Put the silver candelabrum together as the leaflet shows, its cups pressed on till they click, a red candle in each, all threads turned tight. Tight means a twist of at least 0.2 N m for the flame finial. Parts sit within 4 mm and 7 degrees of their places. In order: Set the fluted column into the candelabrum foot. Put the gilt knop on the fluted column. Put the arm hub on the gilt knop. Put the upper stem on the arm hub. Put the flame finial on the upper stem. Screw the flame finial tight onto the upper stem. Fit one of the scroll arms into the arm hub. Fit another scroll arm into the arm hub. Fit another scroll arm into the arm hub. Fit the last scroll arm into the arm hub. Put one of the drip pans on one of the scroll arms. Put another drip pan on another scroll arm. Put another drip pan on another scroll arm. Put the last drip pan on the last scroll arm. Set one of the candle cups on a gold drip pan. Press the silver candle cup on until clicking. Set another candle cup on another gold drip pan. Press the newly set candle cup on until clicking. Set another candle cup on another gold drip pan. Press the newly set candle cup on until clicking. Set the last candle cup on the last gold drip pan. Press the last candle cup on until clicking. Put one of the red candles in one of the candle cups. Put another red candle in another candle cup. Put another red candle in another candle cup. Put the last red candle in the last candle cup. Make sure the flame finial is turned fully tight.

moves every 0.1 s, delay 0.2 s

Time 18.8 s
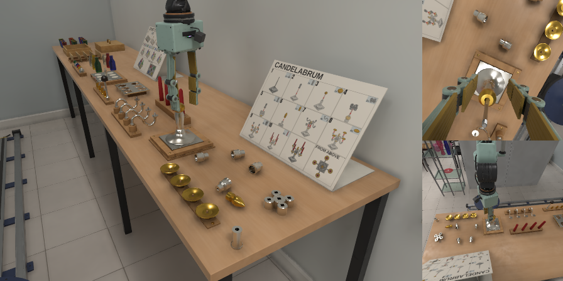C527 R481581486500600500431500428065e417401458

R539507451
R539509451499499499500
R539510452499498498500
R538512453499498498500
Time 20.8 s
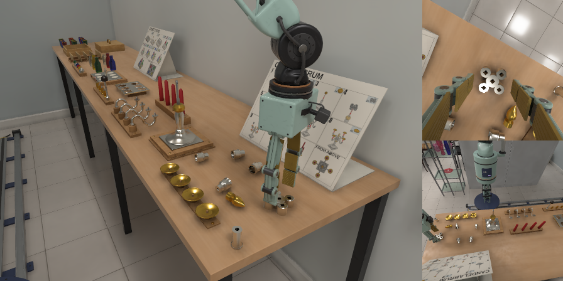C527 R542610407500600500437500423082e456445406

R500499501
hold
R500499500
hold
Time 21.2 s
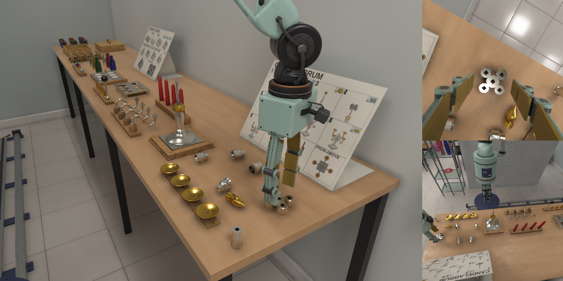C527 R542610407500600500437500423082e456445406

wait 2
R500511500
R500521500
R500523500
R500516500
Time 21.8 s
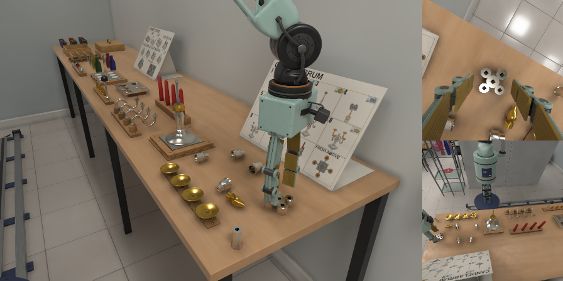C527 R542611407500600500437500423082e456446406

R500507500
hold
hold
R500500500500500500460
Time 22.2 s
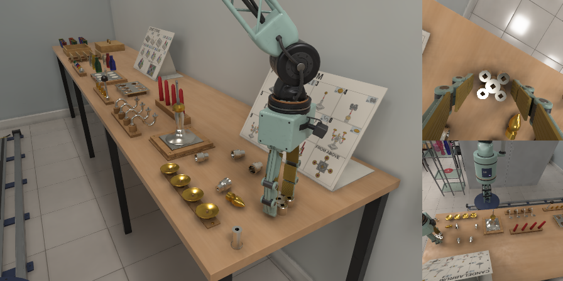C527 R542619407500600500437500423082e458451406

R500501500500500500460
R500500500500500500460
R500500500500500500460
R500500500500500500460
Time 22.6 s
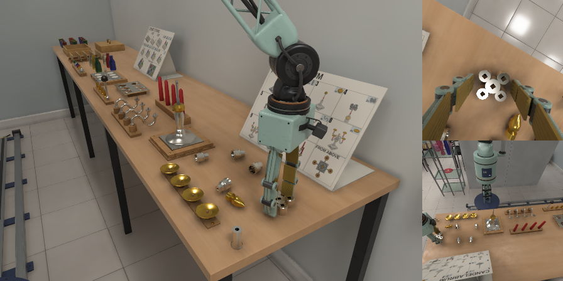C527 R542619407500600500437500423076e458451406

R500500500500500500490
R500500500500500500490
R500500500500500500490
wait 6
R500501499
hold
hold
hold
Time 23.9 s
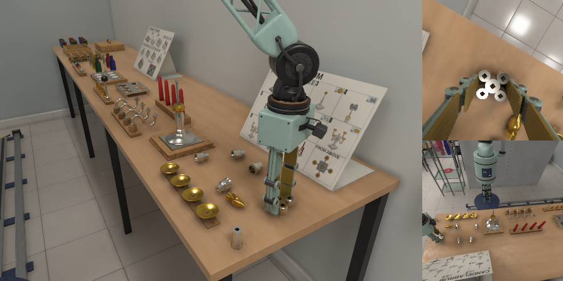C527 R542619407500600500437500423059e458451406

R496487506500499500500
R490472512500498500500
R482459522500497500500
R476458530500496501500
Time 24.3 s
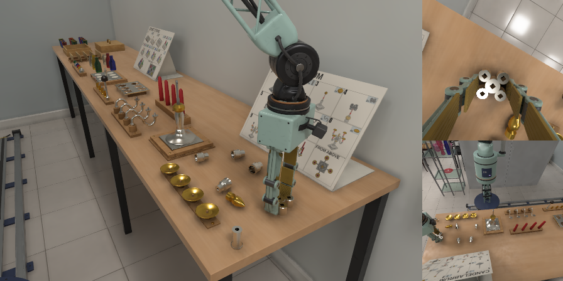C527 R542618407500600500437500423059e457449406

R471460536500496502500
R468461539500495503500
R468464540500494503500
R468466541500493503500
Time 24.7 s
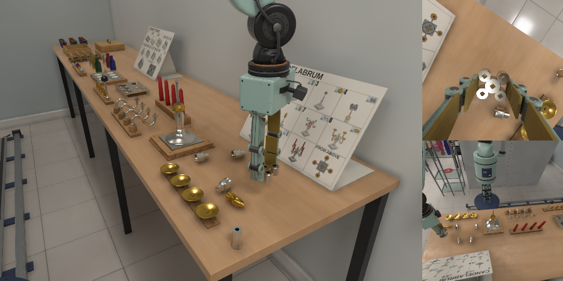C527 R532600420502600500441501419059e448430414

R467467542500493503500
R466468542500493502500
R466468542500492502500
R466469542501492503500
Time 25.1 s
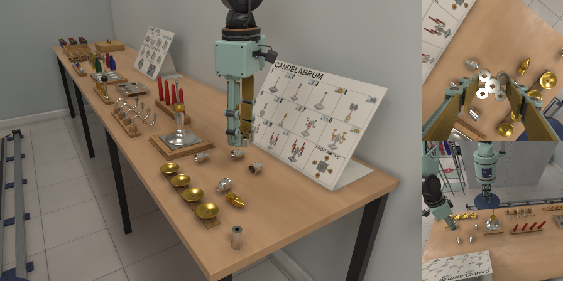C527 R518585438502600499450500414059e437413426

R465471543501493503500
R465472543501493503500
R465472544500493502500
R465474544500493502500
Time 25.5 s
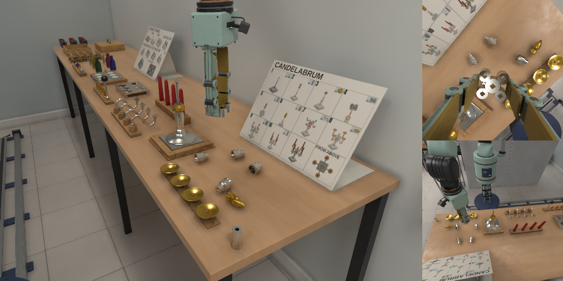C527 R503571457502600499460500408059e425400436

R464475545501494502500
R464478545501495502500
R464483545501495502500
R466490542500496502500
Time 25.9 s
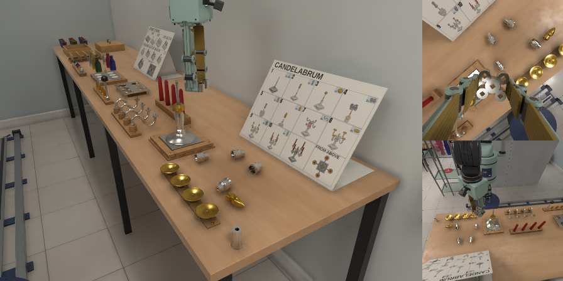C527 R488560477502600499469500405059e411389447

R476501531500497502500
R486510518
R494510508
R498503502502500501500
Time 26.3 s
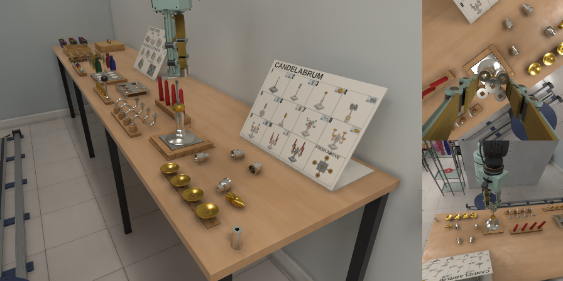C527 R474555494502600498475499403059e402385457

hold
hold
hold
R500501500
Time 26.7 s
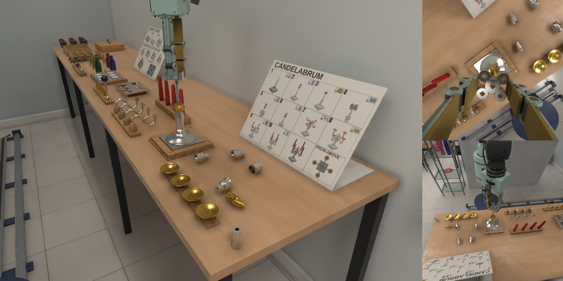C527 R473558496500600500476500403059e403386458

R500504501
R500505501
R500504500
R499504500
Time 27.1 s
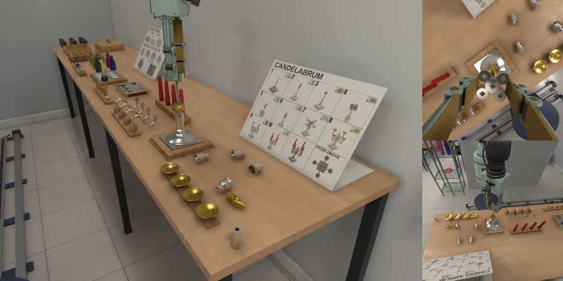C527 R473559496500600500475500403059e403387458

R500504500
R500504500
R500503500
R500502500
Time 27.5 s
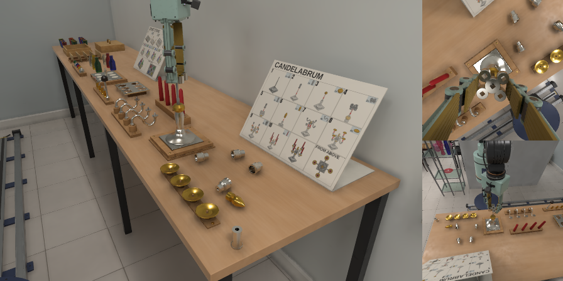C527 R473561496500600500476500403059e404388459

hold
hold
R500510500
R500520500
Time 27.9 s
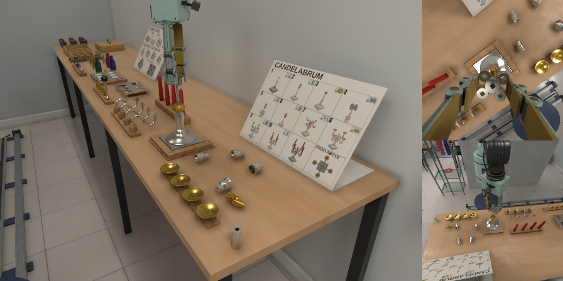C527 R473562496500600500476500403059e405389459

R500525500
R500523500
R500518500
R500513500
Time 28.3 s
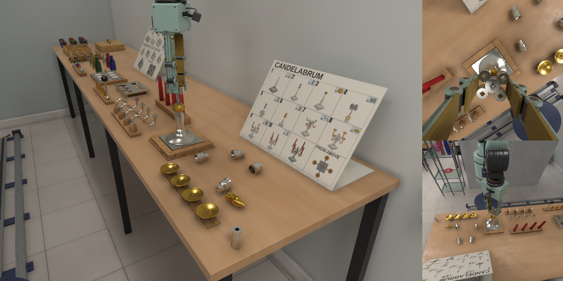C527 R472571496499600500476499403059e408393461

R499511500
R500512500
R500512500
R500510500
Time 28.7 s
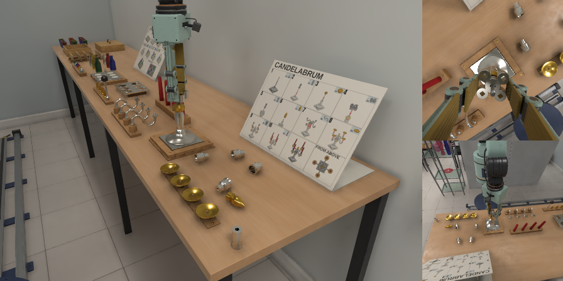C527 R473577496500600500475500403059e411397463

R500506500
hold
hold
R500501500500500500523
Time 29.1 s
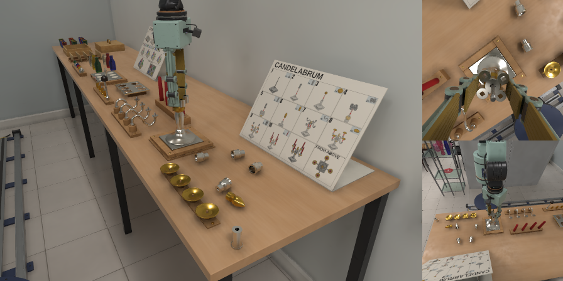C527 R473581496500600500476500403059e413399464

hold
hold
hold
hold
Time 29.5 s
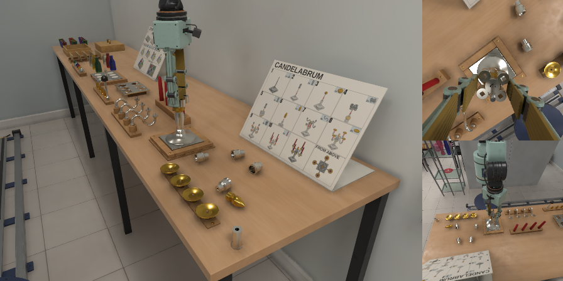C527 R473581496500600500476500403064e413399464

hold
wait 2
R502483498500502500500
R505466494500504500500
R513456482500508500500
